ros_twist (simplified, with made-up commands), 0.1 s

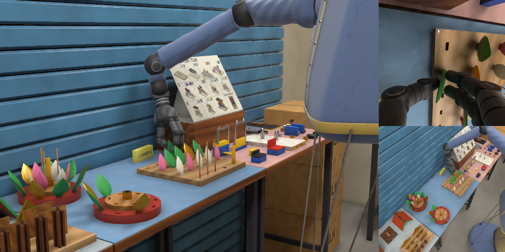R 660 -571 38, -27 32 -91, -83 40 39, 7, tips 0 -14 176, 15 15 178, -15 15 178. Base. Camera 274 1370 503, 16 -97 -19, -99 -16 -1

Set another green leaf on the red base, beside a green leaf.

twist: {linear: {x: 0.000, y: 0.000, z: 0.000}, angular: {x: 0.00, y: 0.00, z: 0.00}}
gripper: {position: 0.000}
thumb: {thumb_x: 0.000, thumb_y: 0.027, thumb_z: 0.004}
index: {index_x: 0.000, index_y: -0.027, index_z: -0.002}
middle: {middle_x: 0.000, middle_y: -0.027, middle_z: -0.002}
cmd_vel: {linear: {x: 0.000, y: 0.000}, angular: {z: 0.00}}
